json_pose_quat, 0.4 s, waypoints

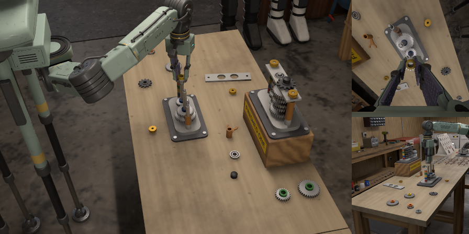R 642 -84 186, 0 -1 -100, -86 51 -1, 22. Base. Camera 437 -1233 1054, 11 73 -68, 98 -19 -4
{"arm": {"position": [0.642, -0.084, 0.186], "rotation": [0.001, 0.494, -0.870, 0.005], "gripper": 0.022}, "base": [0.000, 0.000, 0.000]}

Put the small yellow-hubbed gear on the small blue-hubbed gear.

{"arm": {"position": [0.643, -0.083, 0.158], "rotation": [0.000, 0.514, -0.858, 0.002], "gripper": 0.012}}
